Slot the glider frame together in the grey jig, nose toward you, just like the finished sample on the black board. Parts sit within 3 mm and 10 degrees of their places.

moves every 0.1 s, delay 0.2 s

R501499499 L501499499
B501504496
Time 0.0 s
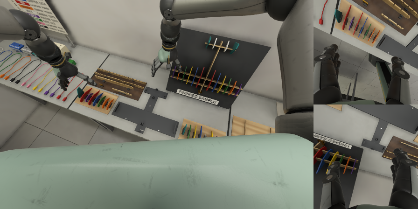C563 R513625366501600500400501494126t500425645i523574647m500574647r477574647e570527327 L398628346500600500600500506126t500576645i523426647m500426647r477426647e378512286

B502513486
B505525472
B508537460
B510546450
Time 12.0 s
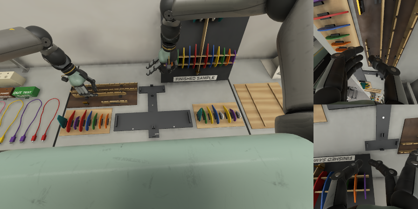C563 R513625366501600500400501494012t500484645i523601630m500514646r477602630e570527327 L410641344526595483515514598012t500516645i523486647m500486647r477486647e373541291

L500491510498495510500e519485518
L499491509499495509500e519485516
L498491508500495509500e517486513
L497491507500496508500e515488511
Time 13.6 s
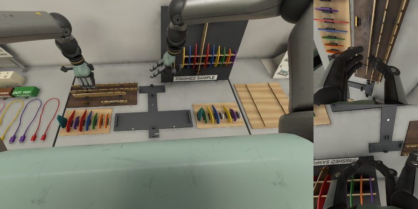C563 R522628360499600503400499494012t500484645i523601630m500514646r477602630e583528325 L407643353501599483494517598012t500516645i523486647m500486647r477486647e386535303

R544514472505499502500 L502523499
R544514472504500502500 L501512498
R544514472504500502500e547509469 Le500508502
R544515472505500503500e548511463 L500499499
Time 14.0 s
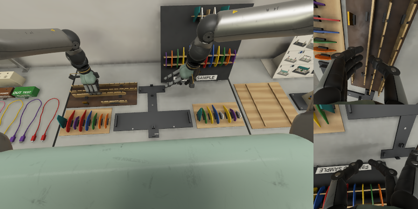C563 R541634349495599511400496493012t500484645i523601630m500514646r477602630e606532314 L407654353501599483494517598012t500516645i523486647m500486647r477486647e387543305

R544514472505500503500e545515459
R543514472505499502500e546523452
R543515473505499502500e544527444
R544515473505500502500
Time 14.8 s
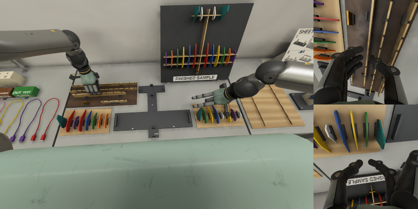C563 R578647326488596526401490491012t500484645i523601630m500514646r477602630e642548265 L407654353501599483494517598012t500516645i523486647m500486647r477486647e386544305

R540515475504499502500e504506436
R532514480503500502500e500501454
R521511487503500501500e499497474
R510506493
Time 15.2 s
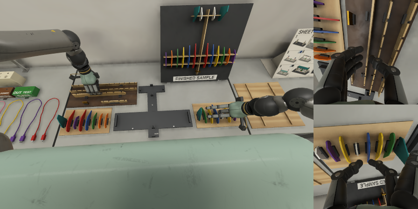C563 R595655315484594531401487490012t500484645i523601630m500514646r477602630e644552237 L407654354501599483494517598012t500516645i523486647m500486647r477486647e386544306

hold
R500499500
hold
hold
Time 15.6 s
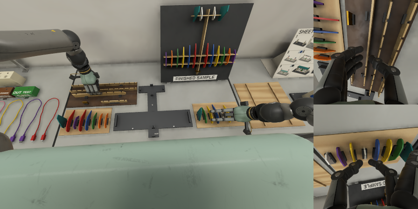C563 R598656314484593532401487489012t500484645i523601630m500514646r477602630e644551234 L407654354501599483494517598012t500516645i523486647m500486647r477486647e386544306

hold
R498499499 L499500499
R497499499 L498500499
hold
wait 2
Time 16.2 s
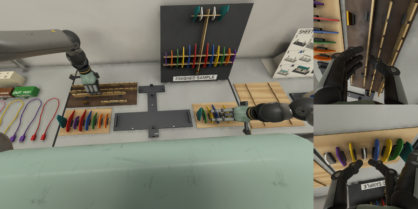C563 R598656314484593532401487489012t500484645i523601630m500514646r477602630e644551234 L407654354501599483494517598012t500516645i523486647m500486647r477486647e386544306

L499506499
L499514499
L500515499
L500512500
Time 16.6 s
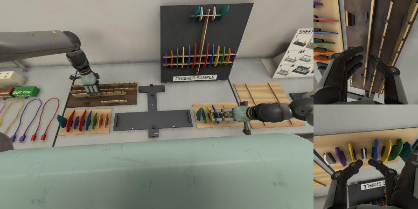C563 R598656314484593532401487489012t500484645i523601630m500514646r477602630e644551234 L407657354501599483494517598012t500516645i523486647m500486647r477486647e387546306

L500507499
hold
L499499499
hold
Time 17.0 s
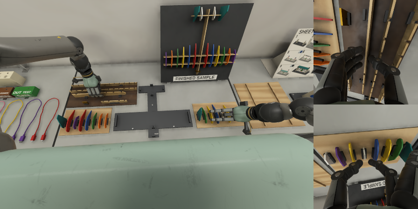C563 R598656314484593532401487489012t500484645i523601630m500514646r477602630e644551234 L407661354501599483494517598012t500516645i523486647m500486647r477486647e387548307

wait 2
L500499500t500497500i500504500m500504500r500504500
L500499501t500496500i500505500m500505500r500505500
Lt500496500i500505500m500505500r500505500
Lt500496500i500505500m500505500r500505500
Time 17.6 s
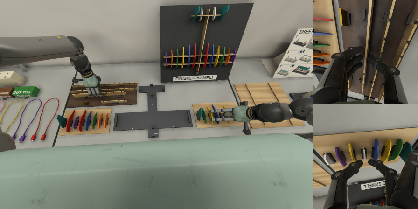C563 R598656314484593532401487489012t500484645i523601630m500514646r477602630e644551234 L407661354501599483494517598008t500514645i523488647m500488647r477488647e388548307

Lt500496500i500505500m500505500r500505500
Lt500496500i500505500m500505500r500505500
Lt500493497i500504498m500504498r500504498
L500499499t500485492i500507496m500507496r500507496
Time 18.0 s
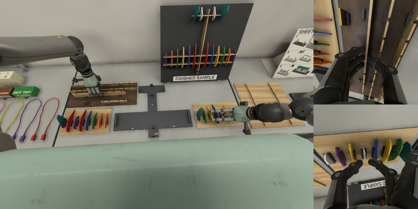C563 R598656314484593532401487489012t500484645i523601630m500514646r477602630e644551234 L407661354501599483494517598001t500511645i523493647m500493647r477493647e388548307

L501492499t500479487i500510494m500510494r500510494
L503485498500502499500t500480489
L511485496501506499500t500480489i500511495m500511495r500511495
L520489492500511500500t500481490
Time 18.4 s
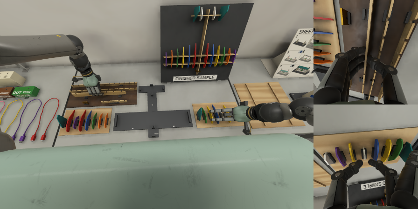C563 R598656314484593532401487489012t500484645i523601630m500514646r477602630e644551234 L407658354502599483495517598000t500509644i523493646m500493646r477493646e387546306

L527491491500514500500
R500500500 L531493491500516500500
L532494491500517500500
L532495490500517500500
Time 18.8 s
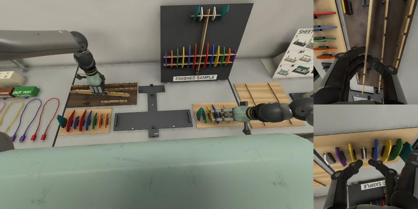C563 R598656314484593532401487489012t500484645i523601630m500514646r477602630e644551234 L418654351498599484515516598000t500509644i523493646m500493646r477493646e389543308

L531495490500516500500
L531495490499516499500
L532496490499517499500
L532497490500517500500
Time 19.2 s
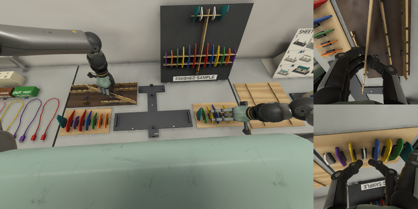C563 R598656314484593532401487489012t500484645i523601630m500514646r477602630e644551235 L433652347494599485539516591000t500509644i523493646m500493646r477493646e395541312

L531497490500517500500
L531496490500517499500
L531497490500516499500
L532497490500516500500
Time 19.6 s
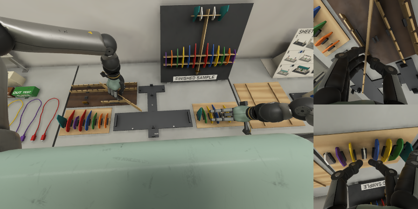C563 R598656314484593532401487489012t500484645i523601630m500514646r477602630e643551234 L446651343491599486561517577000t500509644i523493646m500493646r477493646e403539316

L532498490500517500500
L531498490500517499500
L531498490500517499500
L531498490500517500500
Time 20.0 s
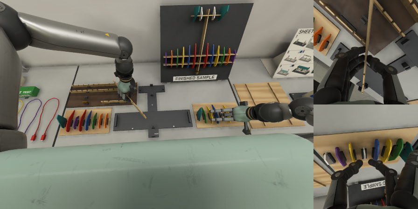C563 R598656314484593532401487489012t500484645i523601630m500514646r477602630e643551234 L461650339488599489579516559000t500509644i523493646m500493646r477493646e414539320

L532498490500517500500e533495507
L532499490500516500500e532496506
Re501500501 L531500490500516500500
L531501490500517500500
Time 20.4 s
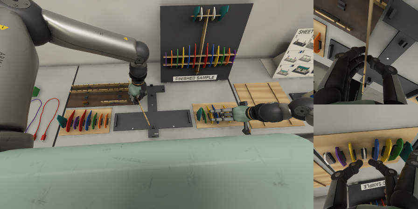C563 R597657314484593532401487489012t500484645i523601630m500514646r477602630e643551235 L475650335485599492591517537000t500509644i523493646m500493646r477493646e427538323

L531501490500517500500
L529502491500515499500
L522506492500512499500
L515507494500509500500
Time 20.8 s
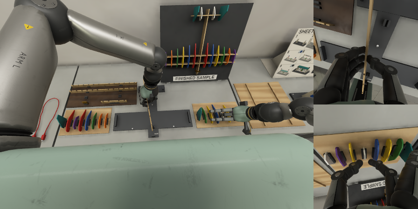C563 R597656314484593532401487489012t500484645i523601630m500514646r477602630e643551235 L489650331484599496598517513000t500509644i523493646m500493646r477493646e440538324

L507505497
hold
hold
hold
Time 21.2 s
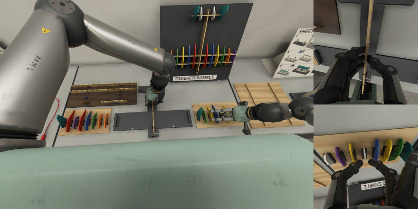C563 R597656314484593532401487489012t500484645i523601630m500514646r477602630e643551235 L493653330483599497598517505000t500509644i523493646m500493646r477493646e445540324

hold
hold
L499501498500500499500
L498503496499501497500
L497504496499501497500
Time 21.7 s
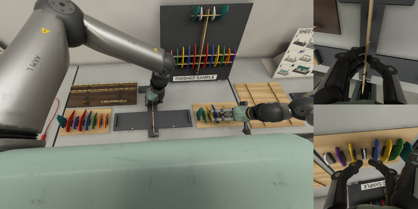C563 R597656314484593532401487489012t500484645i523601630m500514646r477602630e643551235 L493653330484599497599516505000t500509644i523493646m500493646r477493646e444540324

L497503498500500498500
L498502499
L498501499
L497500499
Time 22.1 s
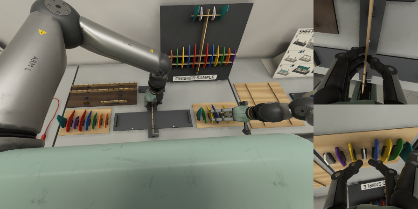C563 R597656314484593532401487489012t500484645i523601630m500514646r477602630e643551235 L492655329487599497599513505000t500509644i523493646m500493646r477493646e442541324

L496499499
L497500499
L499501499501500500500
L501502498503500500500
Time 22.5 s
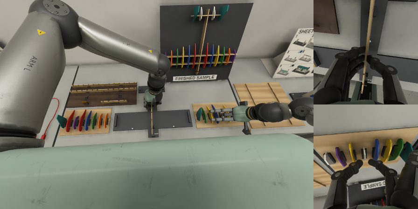C563 R597656314484593532401487489012t500484645i523601630m500514646r477602630e643551235 L491655329487599497599513505000t500509644i523494646m500493646r477493646e441541324

L502502498
L502501499
L502500500501500500500
L501500500
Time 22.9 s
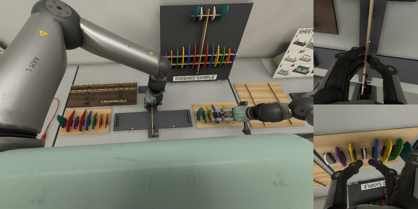C563 R597656314484593532401487489012t500484645i523601630m500514646r477602630e643551235 L492656329487599499599513505000t500509644i523493646m500493646r477493646e442542324

L499501500
L498502501
L498503501
L499504500
